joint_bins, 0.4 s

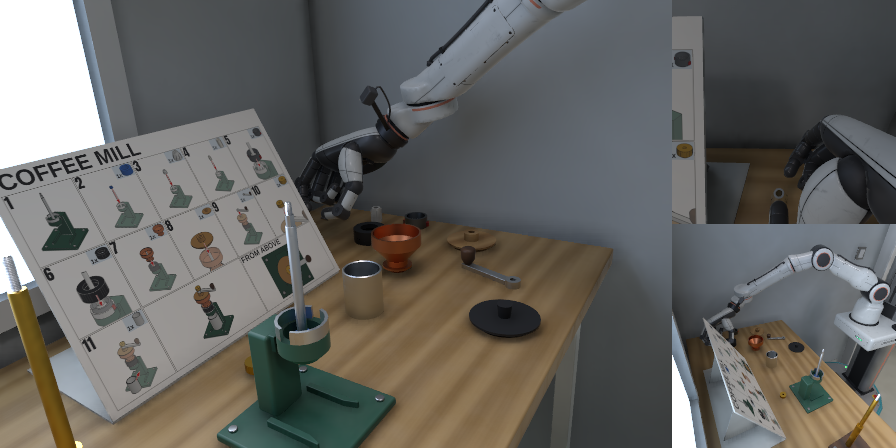R joints 20 61 63 -105 -43 147, 873 -101 837, 11 56 -82, 98 -19 0, 20, tips 24 38 156, 24 96 157, 9 62 106, -14 57 94, -30 56 84. Torso joints 507. Base. Camera 230 577 1168, 62 -70 -35, -77 -64 -8

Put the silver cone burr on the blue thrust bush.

131 141 109 119 125 136 46 128 128 127 128 128 128 128 128 128 128 128 128 128 128 128 128 128 128 128
